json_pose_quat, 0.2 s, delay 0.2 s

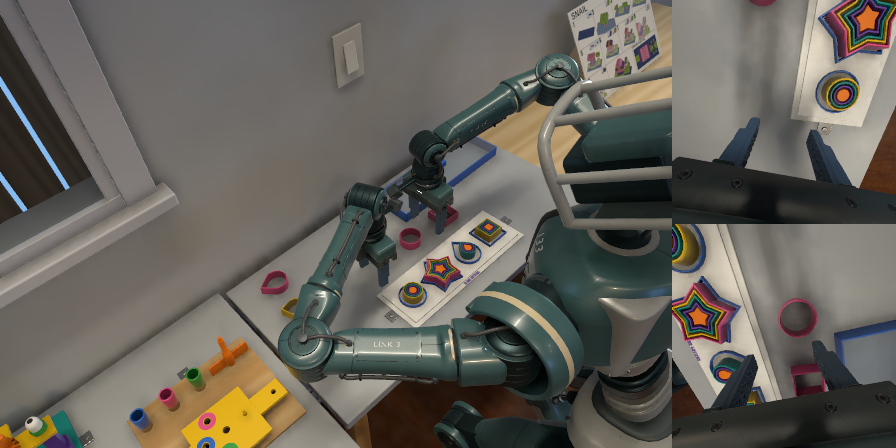R 426 -8 72, -2 0 -100, 100 -1 -2, 67. L 405 186 76, 0 -1 -100, -99 11 0, 58. Base. Camera -140 649 963, 57 -40 -71, -66 -75 -10
{"right": {"position": [0.426, -0.008, 0.072], "rotation": [0.004, -0.710, -0.704, 0.007], "gripper": 0.067}, "left": {"position": [0.405, 0.186, 0.076], "rotation": [0.004, 0.668, -0.745, 0.001], "gripper": 0.058}, "base": [0.000, 0.000, 0.000]}

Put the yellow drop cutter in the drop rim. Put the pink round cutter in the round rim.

{"right": {"position": [0.452, 0.021, 0.059], "rotation": [0.001, -0.710, -0.704, 0.002]}, "left": {"position": [0.453, 0.275, 0.075], "rotation": [0.003, 0.640, -0.768, 0.000]}}
